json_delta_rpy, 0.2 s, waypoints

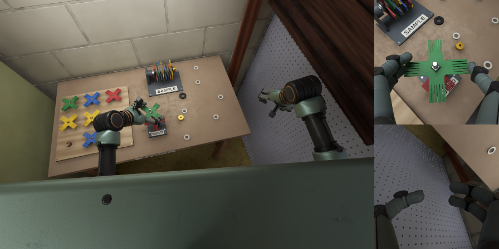R 471 -388 184, 37 -13 -92, 58 81 11, 34, tips 0 -26 129, 12 26 131, -12 25 131. L 488 131 141, 54 -42 -73, -66 -75 -6, 91, tips 0 57 145, 12 -46 147, -12 -57 146. Base. Head -4 66. Camera 113 -5 809, 41 -3 -91, -7 -100 0

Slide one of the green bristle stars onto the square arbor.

{"right": {"position": {"x": -1.0, "y": -0.6, "z": 0.2}, "rotation": {"roll": -0.2, "pitch": -0.1, "yaw": 0.5}, "grip": 0.28, "thumb": {"thumb_x": 0.0, "thumb_y": -0.5, "thumb_z": 0.6}, "index": {"index_x": 0.0, "index_y": 0.5, "index_z": -0.2}, "middle": {"middle_x": 0.0, "middle_y": 0.0, "middle_z": 0.1}}, "left": {"position": {"x": -1.2, "y": 0.2, "z": -32.4}, "grip": 0.61, "thumb": {"thumb_x": 0.0, "thumb_y": -7.4, "thumb_z": 1.1}, "index": {"index_x": 0.0, "index_y": 0.5, "index_z": 0.1}, "middle": {"middle_x": 0.0, "middle_y": 13.3, "middle_z": 1.0}}, "base": {"forward": -0.1, "left": 0.0, "turn_left": 0.0}, "head": {"pan": 0.2, "tilt": 0.0}}
